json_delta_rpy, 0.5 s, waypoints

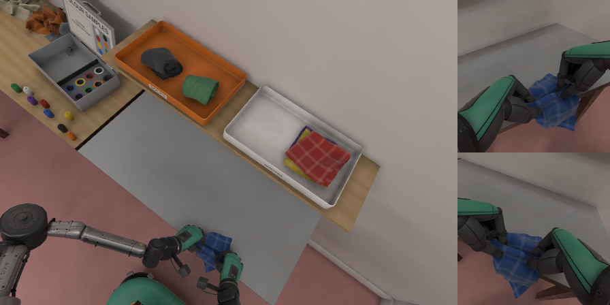R 489 -39 20, 0 40 -92, 100 3 2, 0, tips 15 39 125, 17 53 126, 7 45 63, -10 43 56, -22 42 51. L 482 34 19, -1 -41 -91, -100 3 0, 0, tips 15 -38 125, 17 -53 126, 7 -45 63, -10 -43 56, -22 -42 51. Base. Camera 443 16 978, 38 15 -91, 58 -81 11

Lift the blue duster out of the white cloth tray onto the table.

{"right": {"position": {"x": 0.3, "y": 0.2, "z": -2.5}, "thumb": {"thumb_x": 4.0, "thumb_y": 33.0, "thumb_z": -15.0}, "index": {"index_x": 5.4, "index_y": -29.9, "index_z": -15.3}, "middle": {"middle_x": 0.0, "middle_y": 0.0, "middle_z": -0.1}, "ring": {"ring_x": -0.2, "ring_y": 0.3, "ring_z": -0.2}, "little": {"little_x": 0.6, "little_y": -0.5, "little_z": 0.5}}, "left": {"position": {"x": 0.3, "y": -0.2, "z": -3.0}, "thumb": {"thumb_x": 3.9, "thumb_y": -31.9, "thumb_z": -14.6}, "index": {"index_x": 6.0, "index_y": 31.5, "index_z": -16.3}, "middle": {"middle_x": 0.0, "middle_y": 0.5, "middle_z": 0.2}, "ring": {"ring_x": -0.2, "ring_y": -0.3, "ring_z": -0.2}, "little": {"little_x": 0.4, "little_y": 0.0, "little_z": 0.0}}, "base": {"forward": 0.1, "left": 0.0, "turn_left": 0.0}}
